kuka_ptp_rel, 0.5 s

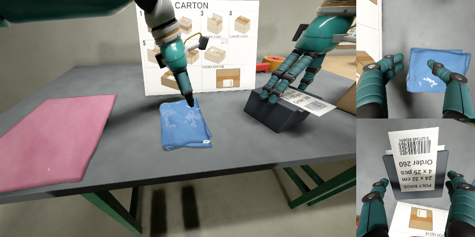R joints 74 78 -72 106 88 -76 -63, 446 -325 84, 1 0 -100, -30 95 0, 124, tips 0 -68 148, 12 73 147, -12 73 147. L joints 77 20 -59 70 75 -76 60, 510 -80 48, 0 -34 -94, -100 0 0, 49, tips 0 34 146, 12 -33 147, -12 -33 147. Torso joints 474. Base. Head -7 40. Camera 192 -11 235, 76 -9 -65, -12 -99 0

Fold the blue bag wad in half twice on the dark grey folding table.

R: PTP_REL {A1 3.47, A2 2.18, A3 1.67, A4 1.72, A5 6.42, A6 -1.68, A7 2.24}
R: GRIP(107.3)
R: SET_thumb({thumb_x 0.0, thumb_y 5.4, thumb_z -2.0})
R: SET_index({index_x 0.0, index_y -10.4, index_z 0.2})
R: SET_middle({middle_x 0.0, middle_y -11.4, middle_z 0.2})
L: PTP_REL {A1 -1.07, A2 -1.87, A3 -0.80, A4 -2.86, A5 -0.97, A6 1.82, A7 -1.38}
L: GRIP(43.5)
L: SET_thumb({thumb_x 0.0, thumb_y -5.3, thumb_z 0.0})
L: SET_index({index_x 0.0, index_y 4.4, index_z 0.0})
L: SET_middle({middle_x 0.0, middle_y 4.6, middle_z -0.2})
